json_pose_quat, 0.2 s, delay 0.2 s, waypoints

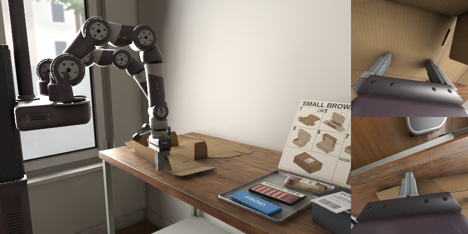R 369 -224 27, 0 0 -100, 1 100 0, 0. L 503 25 15, 0 0 -100, 1 100 0, 93. Base. Camera -128 -1233 411, 49 86 -16, 87 -50 -3
{"right": {"position": [0.369, -0.224, 0.027], "rotation": [0.002, -0.003, -1.000, 0.001], "gripper": 0.000}, "left": {"position": [0.503, 0.025, 0.015], "rotation": [0.002, 0.003, 1.000, 0.001], "gripper": 0.093}, "base": [0.000, 0.000, 0.000]}

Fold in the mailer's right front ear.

{"right": {"position": [0.429, -0.200, 0.021], "rotation": [0.001, -0.008, -1.000, 0.001]}, "left": {"position": [0.500, 0.026, 0.002], "rotation": [-0.002, -0.001, 1.000, 0.010], "gripper": 0.094}, "base": [0.000, -0.001, 0.000]}
